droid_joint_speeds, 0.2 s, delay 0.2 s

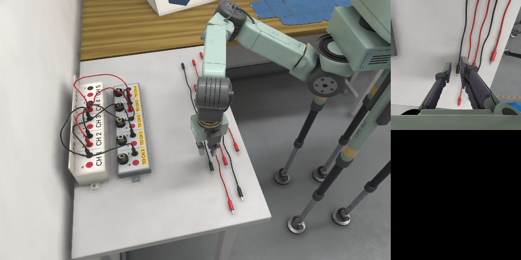R joints 29 110 -78 104 -69 100 157, 641 194 67, 1 -8 -100, -98 -21 0, 20. Torso joints 570. Base. Camera 728 667 772, -7 -61 -79, -99 12 0

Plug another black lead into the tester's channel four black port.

[0.00, -0.02, -0.03, 0.03, 0.00, -0.07, 0.12, 0.84, 0.000, 0.000, 0.000, 0.00]
